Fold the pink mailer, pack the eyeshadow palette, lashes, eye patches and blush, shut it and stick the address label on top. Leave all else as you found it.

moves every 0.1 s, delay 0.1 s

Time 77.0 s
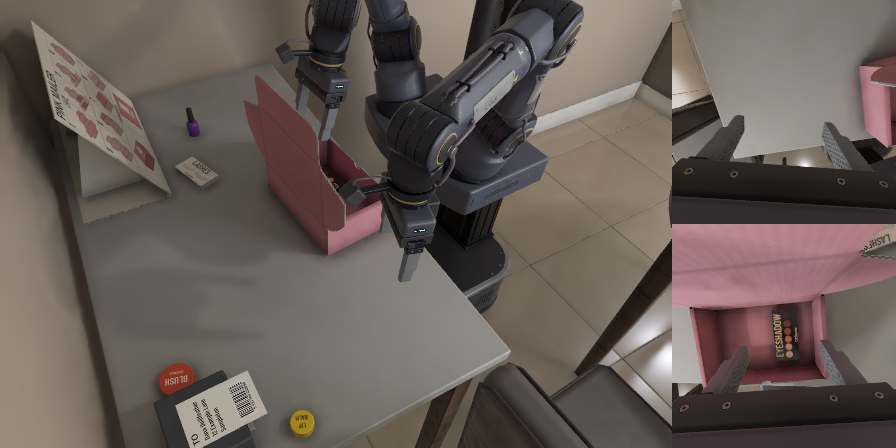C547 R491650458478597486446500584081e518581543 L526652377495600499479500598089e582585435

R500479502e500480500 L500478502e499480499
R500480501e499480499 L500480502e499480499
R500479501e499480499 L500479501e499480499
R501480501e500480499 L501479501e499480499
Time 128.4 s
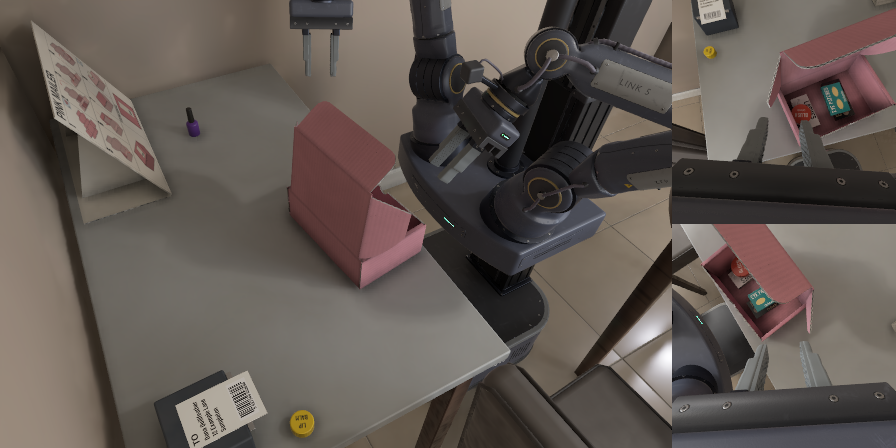C547 R496623463497594467400496498035e548579540 L544632404444582486487508599035e648599382

R483479495495513504500 L481460483500511488500
R484480496495512504500 L479463486500510489500
R490488498496507503500 L487478493500506493500
hold
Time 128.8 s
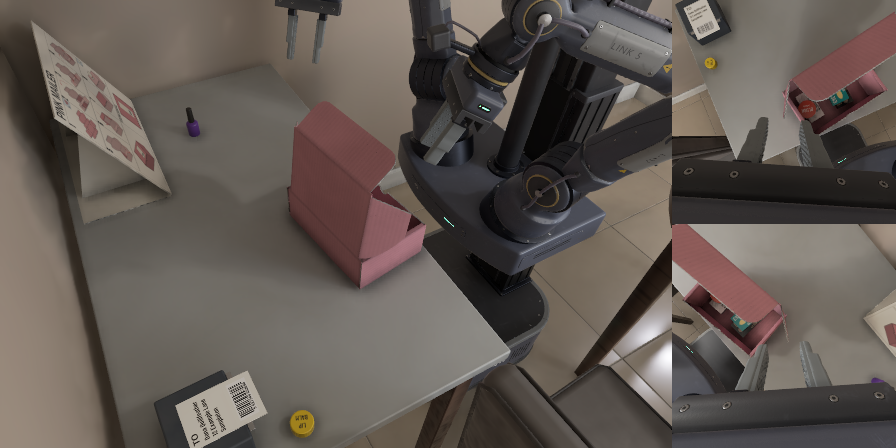C547 R488615461485591462402491517035e548579540 L536615396458591494504508600035e636588391

L501500499
hold
hold
R501504501e500505500 L501504501e501506498
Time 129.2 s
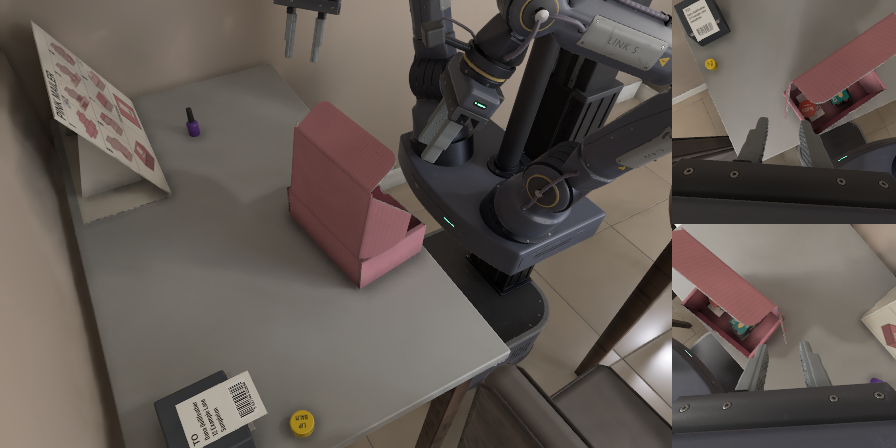C547 R488615460484591462402490518035e548579540 L536615396459591495505508600035e634586394

R501511501e500512500 L501511501e500513498
R501518500e500518500 L501518501e501519499
R501524500e500520500 L501523501e502521499
R501525501e501520501 L501525500e502522499
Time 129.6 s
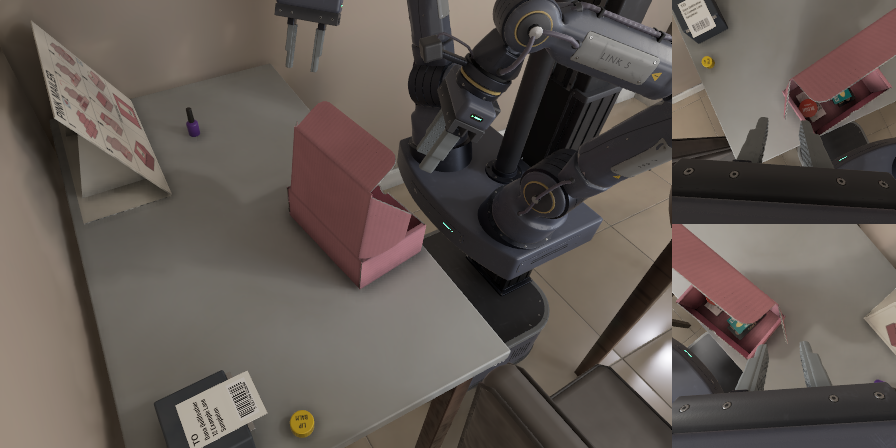C547 R488621460484591462402490518035e548584540 L536622396459591495505508600035e634591393

R501520501e500520500 L501521500e501520500
R501519501e500520500 L501519501e500520500
R501520501e500520500 L501519501e500521500
R501519500e500520500 L501519501e500521500
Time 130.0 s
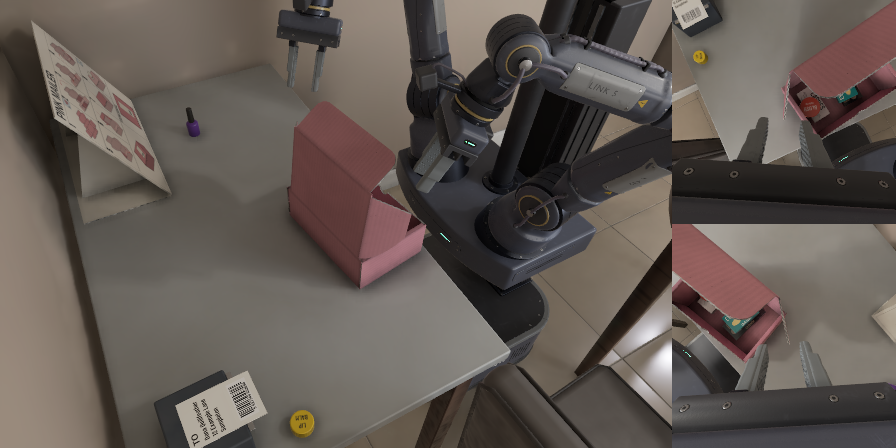C547 R488631460484591462402490518035e548593540 L536631396459591495505508600035e634600393

R501518500e499520499 L501518501e500520500
R501517501e499520499 L501517500e500520501
R501512501e499519499 L501512500e499518502
R501504501 L500504501
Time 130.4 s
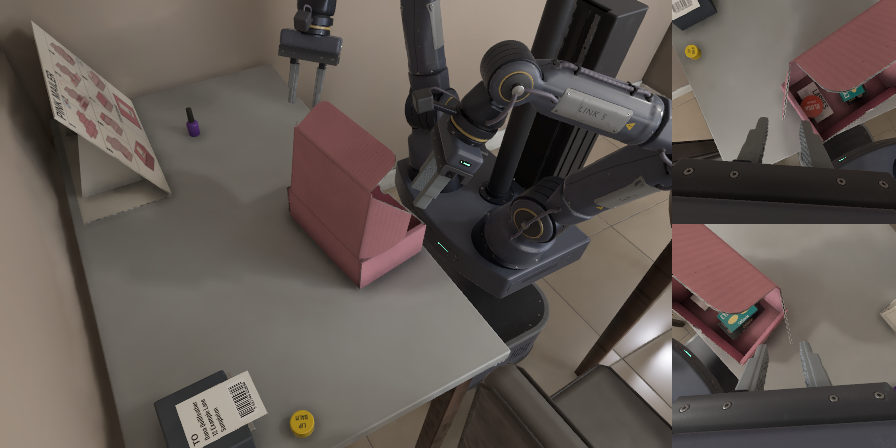C547 R488639460484591462402491518035e548602540 L536640396459591495505508600035e634609393

hold
hold
hold
hold
L507511511501491499500
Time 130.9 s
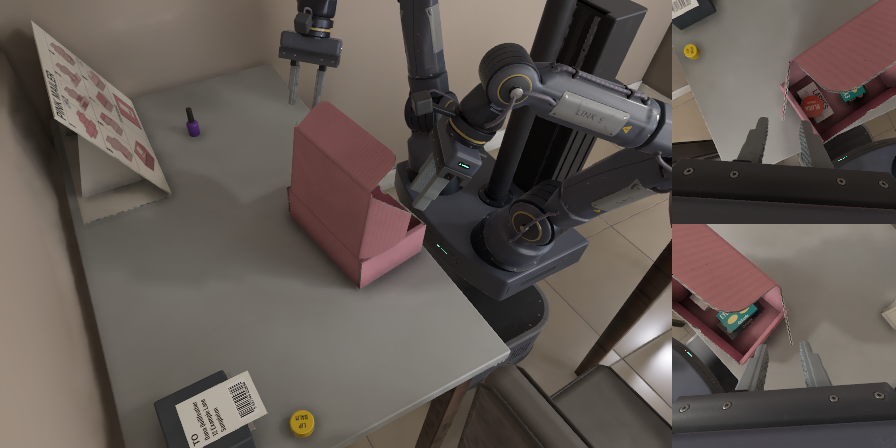C547 R488640460484591462402490518035e548604540 L536640396459591495505508600035e634611393

L513522522503481498500
L515527525503478498500
L514529524503478498500
L512530520504478498500
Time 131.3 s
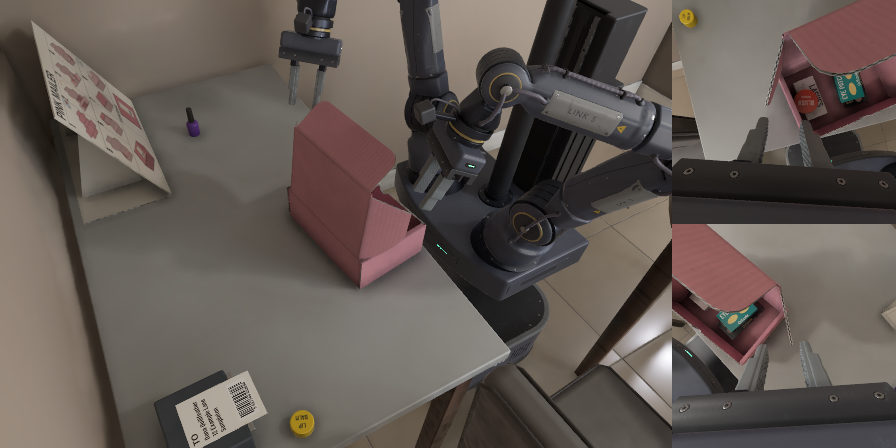C547 R488640461484591462402490518035e548604540 L540648404463592489483505598035e635612392

L510533517504478497500
L508535513504479497500
L505536509504480498500
L500537504503488499500
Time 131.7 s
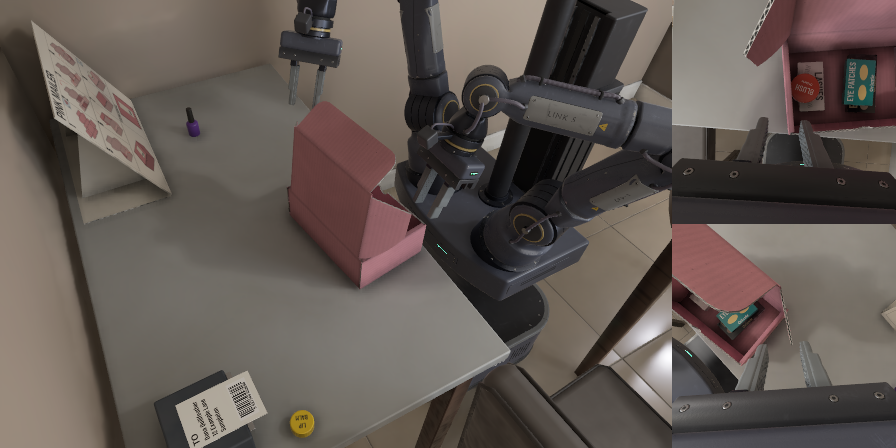C547 R488640461484591462402490518035e548604540 L544663411472594482451502587035e634610395

L496538499501496499500
L493538495
L492536493
L494530493
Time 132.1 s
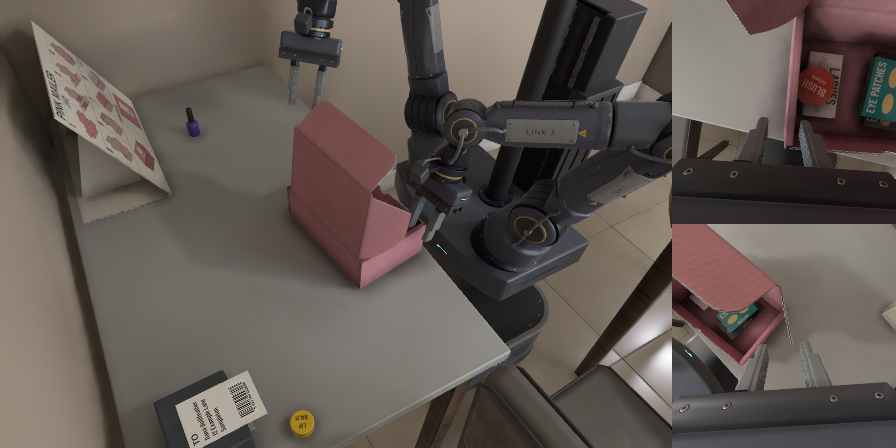C547 R488640461484591462402490518035e548604540 L542680411475595481442501581035e630607400

L496522494
L497515495
L497509496500500501500
L495503496
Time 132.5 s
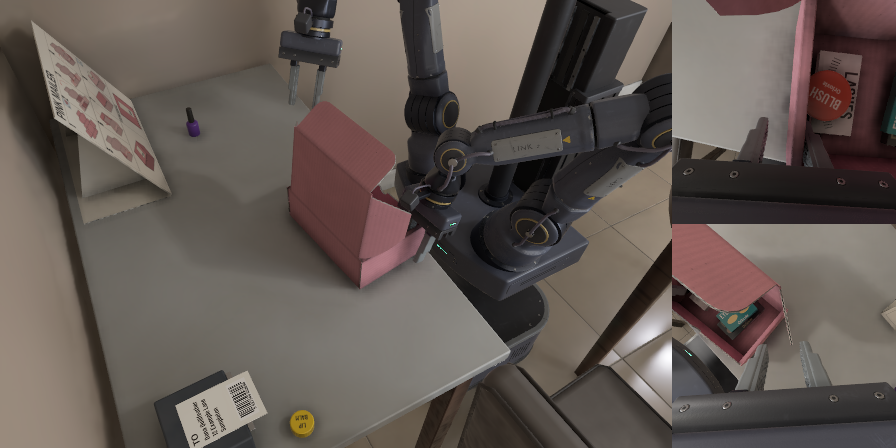C547 R488640461484591462402490518035e548604540 L540691408475595481442501581035e625604404

L492500496
L490499499
L490500502
L490500504
